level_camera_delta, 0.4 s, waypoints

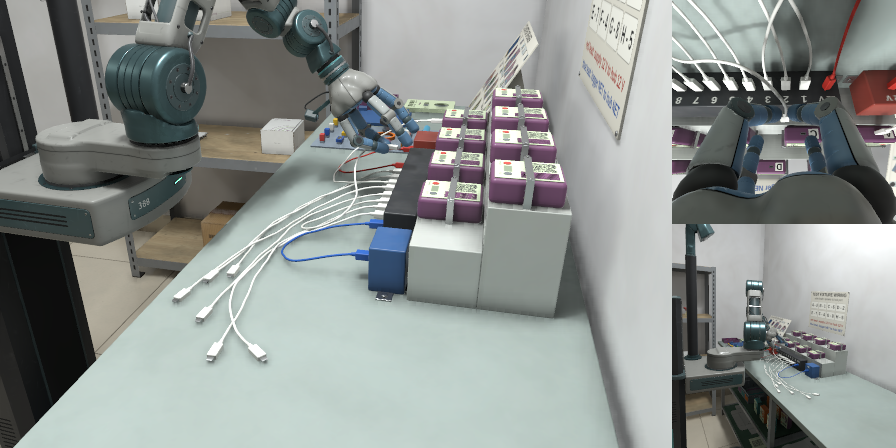R 101 360 1122, 62 77 -16, 70 -46 54, 58, tips 0 -17 156, 19 0 156, 0 60 167, -59 0 166. Base. Camera 1276, 0 44 90, 100 1 0

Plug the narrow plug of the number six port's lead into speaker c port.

R526490530499504495484t500513494i475500485m500500500r500500500 B500500500
